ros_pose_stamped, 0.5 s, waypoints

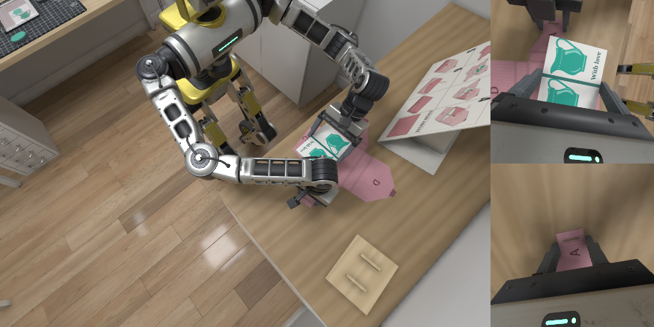R 567 -114 12, 0 0 -100, -99 -12 0, 50. L 504 21 84, -2 -49 -87, -100 5 0, 107. Base. Camera 610 -349 759, -33 21 -92, 69 72 -8
right_pose: {position: {x: 0.5667, y: -0.1139, z: 0.0123}, orientation: {x: 0.750, y: -0.662, z: 0.000, w: 0.000}}
right_gripper: {position: 0.0500}
left_pose: {position: {x: 0.5035, y: 0.0211, z: 0.0838}, orientation: {x: 0.668, y: -0.700, z: 0.175, w: 0.182}}
left_gripper: {position: 0.1073}
base: {forward: 0.0000, left: 0.0000, turn_left: 0.000}

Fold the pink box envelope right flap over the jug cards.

right_pose: {position: {x: 0.5318, y: -0.1343, z: 0.0161}, orientation: {x: 0.721, y: -0.692, z: 0.002, w: 0.000}}
right_gripper: {position: 0.0460}
left_pose: {position: {x: 0.5042, y: 0.0203, z: 0.0605}, orientation: {x: 0.668, y: -0.700, z: 0.175, w: 0.182}}
left_gripper: {position: 0.1025}
base: {forward: -0.0001, left: 0.0000, turn_left: 0.000}
